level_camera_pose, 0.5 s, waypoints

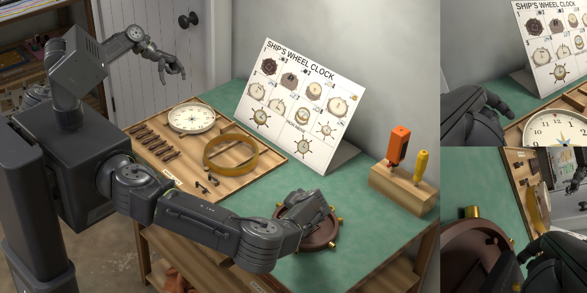R 217 1204 1192, 37 87 34, -65 -2 76, 34, tips 13 7 105, 13 71 105, 5 38 53, -8 35 47, -18 35 43. L -169 1126 1772, 26 79 -56, -90 0 -43, 41, tips 13 -3 105, 13 -76 105, 6 -37 62, -9 -33 55, -18 -33 50. Base. Camera 2054, 0 63 78, 100 1 0
R554801548537587534435498576034t500500500i500500500m500500500r500500500l500500500 L458781693526579444410500457041t500500500i500500500m500500500r500500500l500500500 B500500500

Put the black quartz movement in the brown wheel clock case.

R557805546537587533436498576019t500511499i501490500 Lt500501500
